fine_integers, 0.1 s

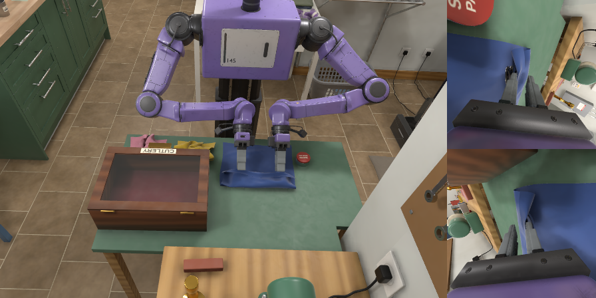R 422 -15 49, 76 0 -65, -65 0 -76, 21. L 424 127 49, 76 -1 -65, 65 0 76, 21. Base. Camera 1150 -117 931, -68 3 -73, 0 100 4
42163,-1526,4924,-17084,17082,-7883,2088,42364,12735,4911,17122,17008,7834,2104,0,0,0

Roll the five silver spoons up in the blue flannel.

42531,-1506,5559,-16949,17097,-7989,2794,42637,12685,5599,17101,16942,7950,2797,0,0,6
